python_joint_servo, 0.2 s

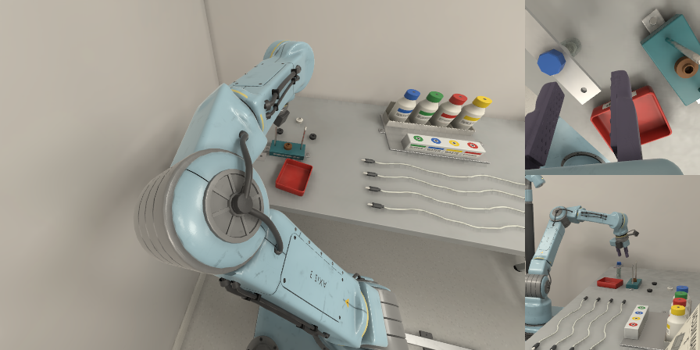R joints -93 42 -97 104 32 94 75, 440 286 141, 17 28 -94, 89 -46 2, 40. Torso joints 369. Camera 13 200 489, 60 12 -79, 20 -98 0
arm.servo_j([-1.626, 0.734, -1.696, 1.810, 0.560, 1.636, 1.307])
arm.gripper.move(0.040)
torso.move(0.369)

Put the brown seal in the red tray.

arm.servo_j([-1.599, 0.865, -1.843, 1.836, 0.613, 1.645, 1.544])
